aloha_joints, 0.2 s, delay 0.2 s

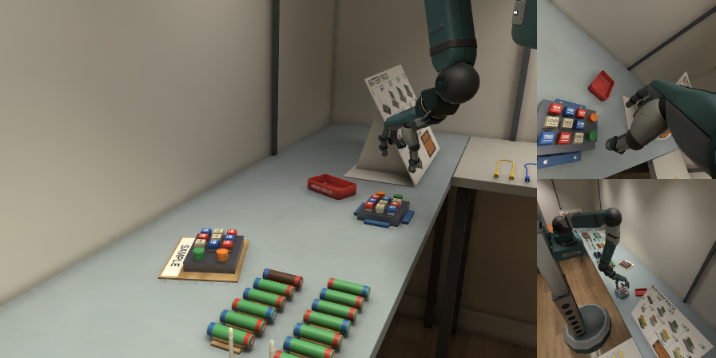R joints 45 71 130 -68 -14, 342 -272 118, 4 -24 -97, 82 -55 17, 47, tips 15 4 124, 15 89 125, 7 44 74. Torso joints 889. Base. Camera 163 833 426, 39 -87 -31, -91 -41 1
[0.784, 1.236, 2.265, -1.195, -0.236, 0.49, 0.015, 0.004, 0.124, 0.015, 0.089, 0.125, 0.007, 0.044, 0.074, 0.889, 0.000, 0.000, 0.000]

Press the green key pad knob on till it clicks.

[0.784, 1.223, 2.362, -1.277, -0.237, 0.50, 0.015, 0.004, 0.124, 0.015, 0.090, 0.125, 0.007, 0.044, 0.073, 0.889, 0.000, 0.000, 0.000]
